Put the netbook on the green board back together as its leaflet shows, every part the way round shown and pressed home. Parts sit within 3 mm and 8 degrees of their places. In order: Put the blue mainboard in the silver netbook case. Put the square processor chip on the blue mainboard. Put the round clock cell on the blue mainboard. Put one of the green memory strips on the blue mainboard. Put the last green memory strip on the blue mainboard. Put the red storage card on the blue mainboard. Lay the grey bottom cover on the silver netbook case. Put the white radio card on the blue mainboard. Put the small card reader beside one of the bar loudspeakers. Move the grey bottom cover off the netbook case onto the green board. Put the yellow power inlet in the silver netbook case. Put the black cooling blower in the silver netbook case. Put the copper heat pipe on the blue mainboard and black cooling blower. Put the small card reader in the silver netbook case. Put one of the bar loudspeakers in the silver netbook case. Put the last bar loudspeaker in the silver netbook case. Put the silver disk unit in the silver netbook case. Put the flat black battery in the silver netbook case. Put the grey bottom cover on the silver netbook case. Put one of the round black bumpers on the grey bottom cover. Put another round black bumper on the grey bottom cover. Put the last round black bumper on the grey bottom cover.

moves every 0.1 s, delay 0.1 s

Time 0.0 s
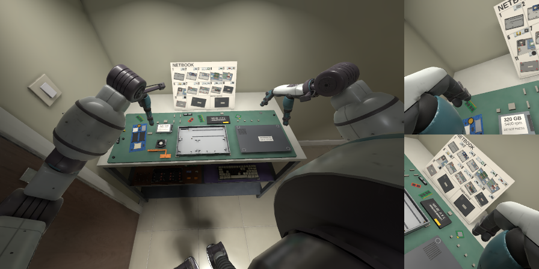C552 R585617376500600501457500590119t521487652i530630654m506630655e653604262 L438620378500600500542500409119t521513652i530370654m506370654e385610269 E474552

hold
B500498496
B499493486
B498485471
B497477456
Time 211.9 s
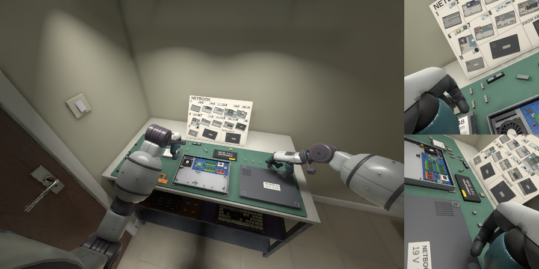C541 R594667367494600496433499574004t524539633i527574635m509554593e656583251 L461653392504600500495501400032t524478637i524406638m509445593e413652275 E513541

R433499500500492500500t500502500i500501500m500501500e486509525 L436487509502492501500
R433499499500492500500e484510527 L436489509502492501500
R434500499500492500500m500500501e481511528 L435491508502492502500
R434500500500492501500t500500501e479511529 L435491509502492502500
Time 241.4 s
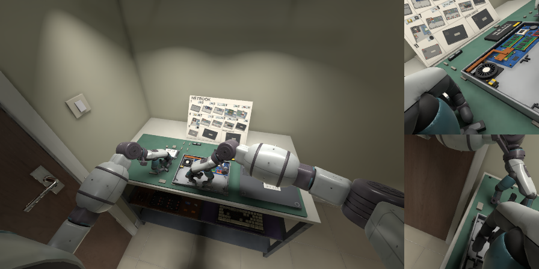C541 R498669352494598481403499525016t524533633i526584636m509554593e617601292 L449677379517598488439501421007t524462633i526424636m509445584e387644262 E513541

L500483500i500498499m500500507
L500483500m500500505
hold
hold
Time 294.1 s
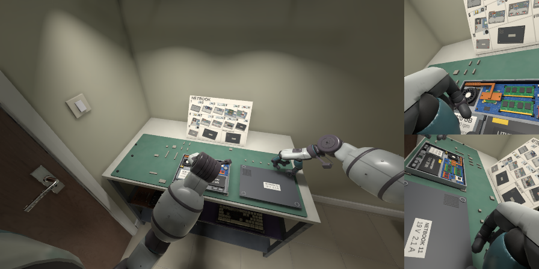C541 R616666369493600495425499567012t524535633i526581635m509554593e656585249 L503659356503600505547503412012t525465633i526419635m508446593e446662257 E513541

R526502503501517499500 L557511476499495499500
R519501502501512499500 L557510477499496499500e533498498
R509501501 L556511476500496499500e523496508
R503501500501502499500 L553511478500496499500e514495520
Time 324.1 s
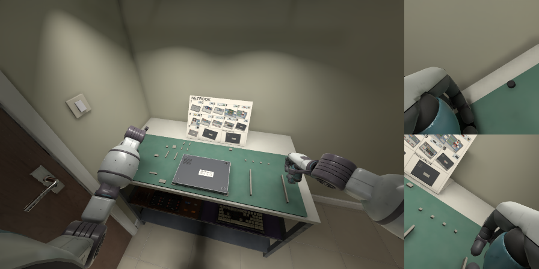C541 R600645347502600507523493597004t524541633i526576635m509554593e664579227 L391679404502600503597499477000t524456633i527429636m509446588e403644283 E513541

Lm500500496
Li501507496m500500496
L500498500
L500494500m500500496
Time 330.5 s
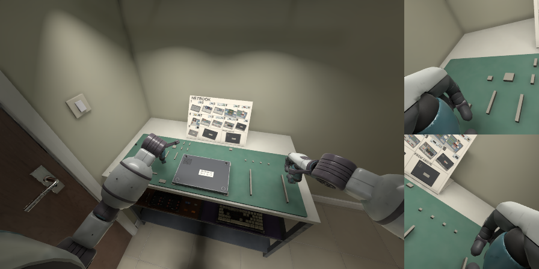C541 R600645347502600507523493597004t524541633i526576635m509554593e664579227 L437666387505600501557499418006t524460634i526423636m509446592e396647268 E513541

L437503482500485501500e478495474
L437504482500485501500e478494474
L437504482500485501500e480494475
L437505482499486501500
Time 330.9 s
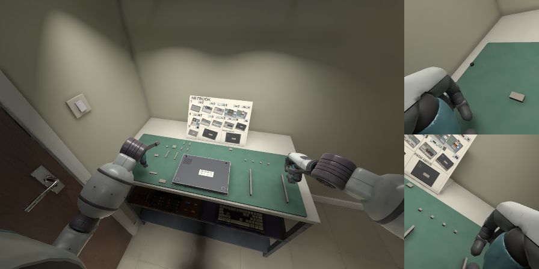C541 R600645347502600507523493597004t524541633i526576635m509554593e664579227 L411668380504600503572499431006t524460634i526423636m509446592e387646257 E513541

L438505482499486501500
L441505482500486501500
L448505484500488501500e489496482
L457505487500490501500e490496486
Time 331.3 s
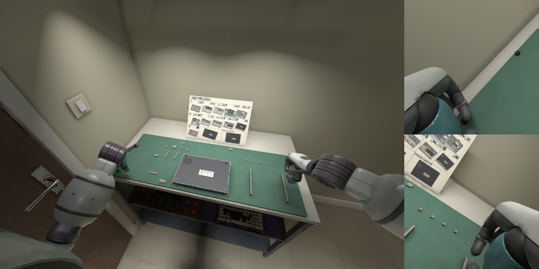C541 R600645347502600507523493597004t524541633i526576635m509554593e664579227 L387670373504600503584499446006t524460634i526423636m509446592e382644247 E513541

L468503491499492501500e493496492
L478503494499494500500
L489501498
hold
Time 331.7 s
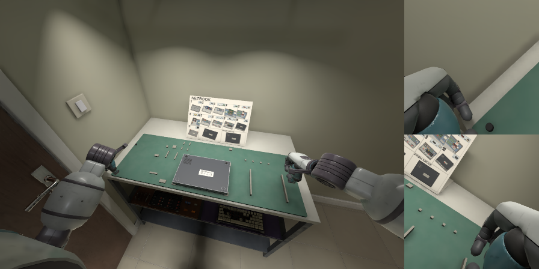C541 R600645348502600507523493597004t524541633i526576635m509554593e664579227 L377671370504600503588498453006t524460634i526423636m509446592e380643245 E513541

L500500500500500501500
hold
hold
L501502502
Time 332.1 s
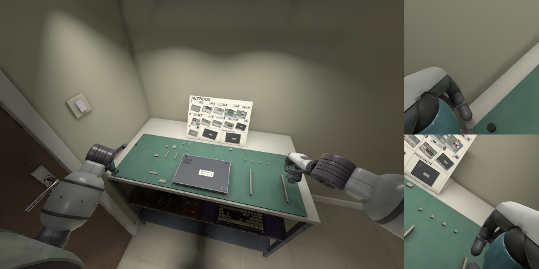C541 R600645347502600507523493597004t524541633i526576635m509554593e664579227 L377671370503600503588499453006t524460634i526423636m509446592e380643245 E513541

L503505505
L504508508
L505509510
L505509510
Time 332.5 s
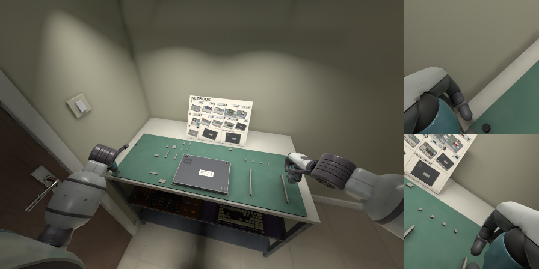C541 R600645347502600507523493597004t524541633i526576635m509554593e664579227 L379674373503600502588499453006t524460634i526423636m509446592e382644248 E513541

L505510509
L503510506
L501509503
L500508500
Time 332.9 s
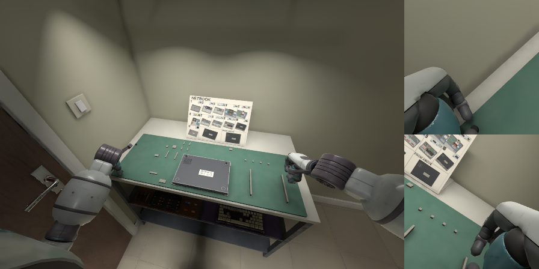C541 R600645347502600507523493597004t524541633i526576635m509554593e664579227 L380678376503600502588499453006t524460634i526423636m509446592e384645249 E513541

L500505499
hold
L500501500
hold
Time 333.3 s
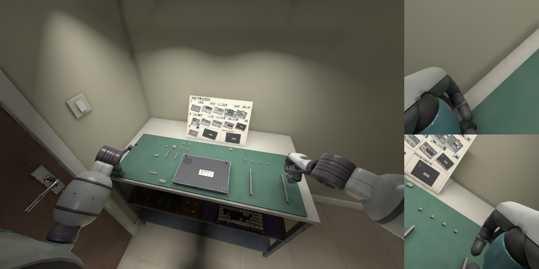C541 R600645348502600507523493597004t524541633i526576635m509554593e664579227 L380679375503600503588499453006t524460634i526423636m509446592e384645249 E513541

hold
hold
Lt500496500i500504500
Lt500494500i501506500
hold
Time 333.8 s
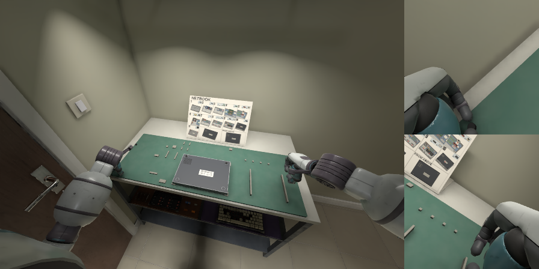C541 R600645347502600507523493597004t524541633i526576635m509554593e664579227 L380679375503600503588499453001t524457634i527426636m509446592e384645249 E513541

Lt500496500i501506500
Lt500501499i500501499
L500500500t500499498i500503498m500500499
Lt501495497i501505497m500500496
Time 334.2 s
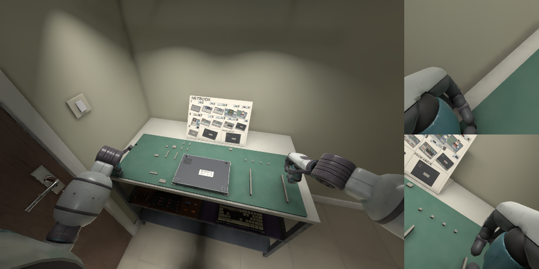C541 R600645347502600507523493597004t524541633i526576635m509554593e664579227 L380679375503600503588499453000t524457633i527429635m509446592e384645249 E513541

Lt501493497i501506497
Lm500500496
Lt501495497i501505498m500500496
Lt500496498i500503499m500500496
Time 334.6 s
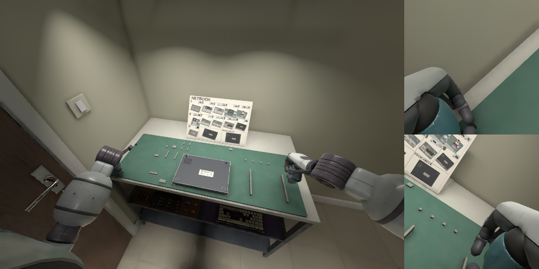C541 R600645347502600507523493597004t524541633i526576635m509554593e664579227 L380679375503600503588499453000t524456633i527429635m509446587e384645249 E513541

Lm500500496
Lm500500496
Lm500499497
L500496500
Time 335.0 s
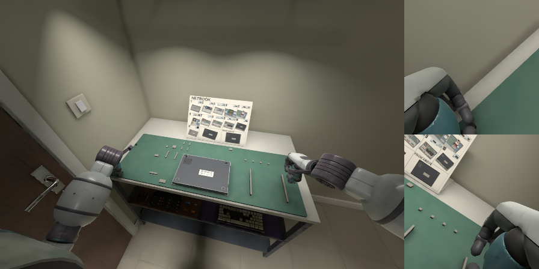C541 R600645347502600507523493597004t524541633i526576635m509554593e664579227 L380679375503600503588499453000t524456633i527429636m509445582e384645249 E513541

L501491500
L503482500500502500500
L509477498500504500500e491495502
L522475496500510500500e490494499
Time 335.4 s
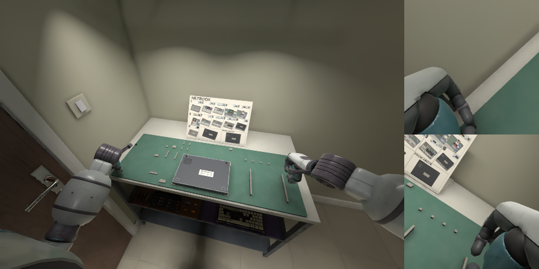C541 R600645347502600507523493597004t524541633i526576635m509554593e664579227 L381672375503600503587499451000t524456633i527429636m509445581e382644249 E513541

L537477493500516500500e491495495
L550480491500521500500e492495493
L557486489499524500500t501496498i501504498e492495493
L561491488499526500500t501495498i501505498m500500499e493496494
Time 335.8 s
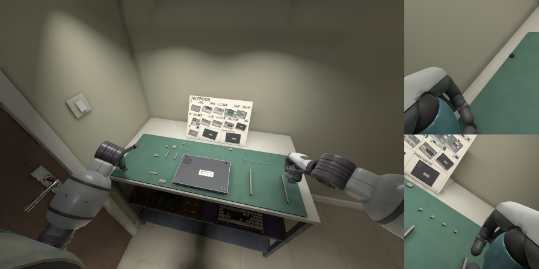C541 R600645347502600507523493597004t524541633i526576635m509554593e664579227 L400665372502600502571500429000t524456633i527429636m509445581e379642247 E513541

L561493489500526499500i501506497m500500498e494496497
L561497489500526499500t501494497
L561497489500527499500t501493497i501507497
L562499489499527499500i501507496
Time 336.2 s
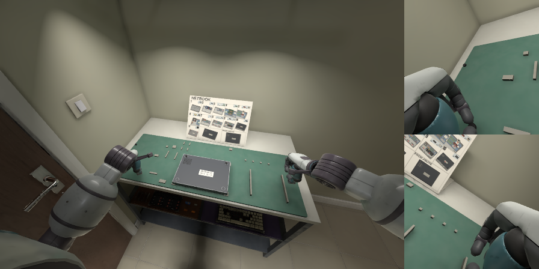C541 R600645347502600507523493597004t524541633i526576635m509554593e664579227 L424662367502600501541500409000t524456633i527429636m509445579e377640247 E513541

L562500489499527498500
L562502489499526498500m500499499e499497512
L561504489500526498500
L558506490500525499500
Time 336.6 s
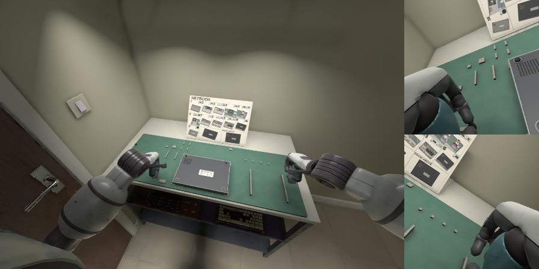C541 R600645347502600507523493597004t524541633i526576635m509554593e664579227 L449663362502600499505499400000t524456633i527429636m509444579e377640252 E513541

L553509491499523499500
L542512493499518499500
L529516495500513498500
L514517497
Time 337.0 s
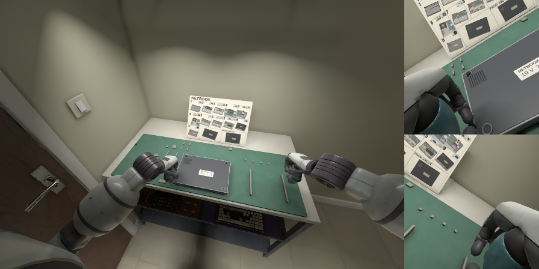C541 R600645347502600507523493597004t524541633i526576635m509554593e664579227 L466667359502600498479499402000t524456633i527429636m509444578e379641256 E513541

L505514499
L500508500t501494497i501506497
Lt501496498i501504498
Lt501497498i501503498m500501501
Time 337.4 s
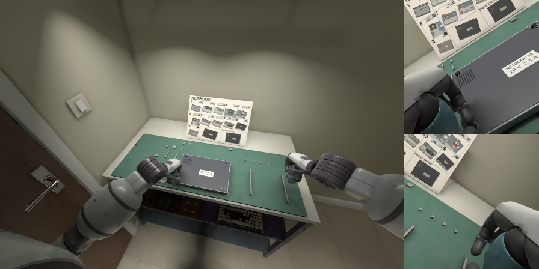C541 R600645347502600507523493597004t524541633i526576635m509554593e664579227 L468671358503600498478499403000t524456633i527429636m509444578e380641255 E513541

Lm500501502
Lm500501502
L500501501m500500502
L500502501
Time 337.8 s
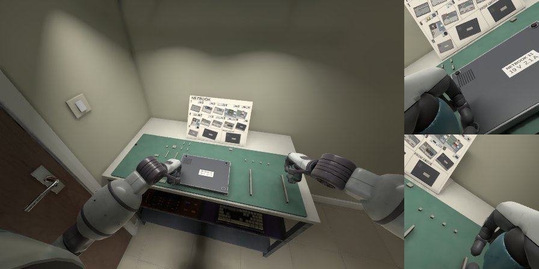C541 R600645347502600507523493597004t524541633i526576635m509554593e664579227 L468671358503600498478499403000t524457633i527429635m509445581e380641255 E513541

L500503502499501500500
L500504502
L500504502
L500504500
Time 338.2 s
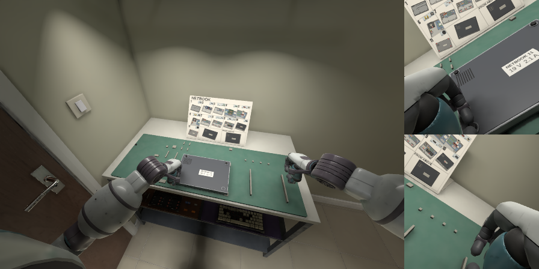C541 R600645347502600507523493597004t524541633i526576635m509554593e664579227 L468673359503600497477498403000t524457633i527429635m509445581e380641255 E513541

hold
L500502500
L500502500t500496499i500504499
Li500503499
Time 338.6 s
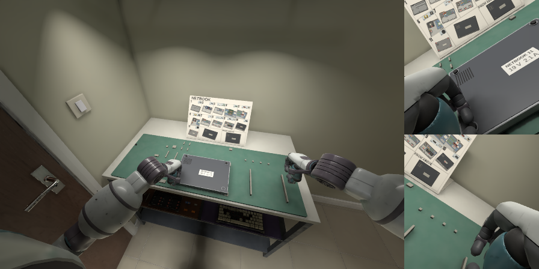C541 R600645347502600507523493597004t524541633i526576635m509554593e664579227 L468673359503600498477498403000t524457633i527429635m509445581e380641255 E513541

Lt500495498i500504499m500500499
Lt501494497i501504498m500500498
Li501505498
Lt501495498i501504498
Lt500498499i500501499m500500501
L500500500t500501500i500499500
hold
Lt500502500i500499500
L500499500t500502500i500497500m500500502
L500498500t500502500i499496500m500501503
L500495500t500501500m500501506
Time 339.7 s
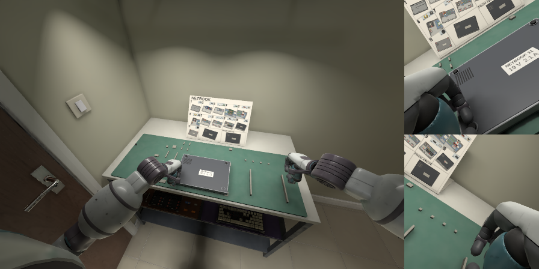C541 R600645347502600507523493597004t524541633i526576635m509554593e664579227 L468673359503600497477498403003t524459633i527427635m509445582e380641255 E513541

L500492500m500500507
L500487500m500500507
L500485500m500500505
L499489500
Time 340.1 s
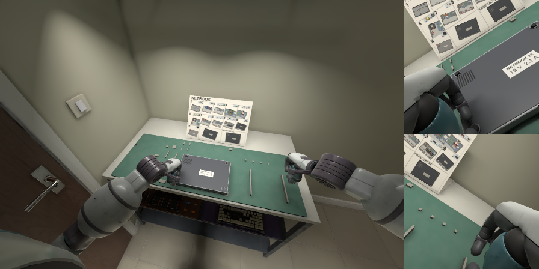C541 R600645347502600507523493597004t524541633i526576635m509554593e664579227 L468669359503600498477498403004t524460633i526424635m509446590e380641257 E513541

Lm500500502
hold
L501500500
hold
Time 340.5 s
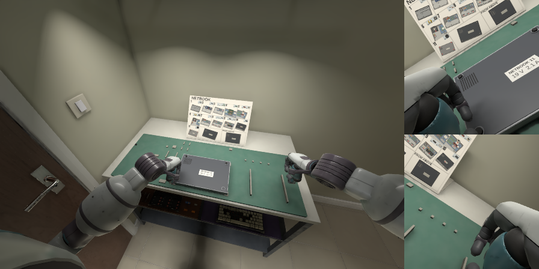C541 R600645347502600507523493597004t524541633i526576635m509554593e664579227 L468667359503600497477498403004t524460633i526424635m509446593e380641257 E513541

hold
L494500505500496500500t500501500i500498500
L487499510500491500500
L478499517500486500500
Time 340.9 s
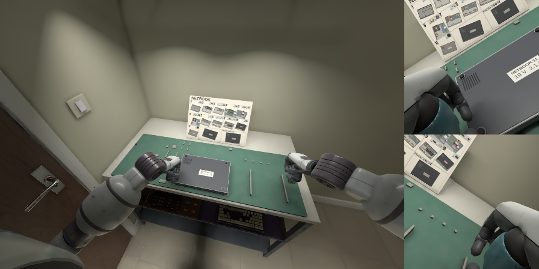C541 R600645347502600507523493597004t524541633i526576635m509554593e664579227 L466667361504600498482498402005t524460633i526423635m509446593e380641257 E513541

L471499523500481500500t500501500
L462499531500475500500
L456499536500470500500
L451500539500467501500e519508515
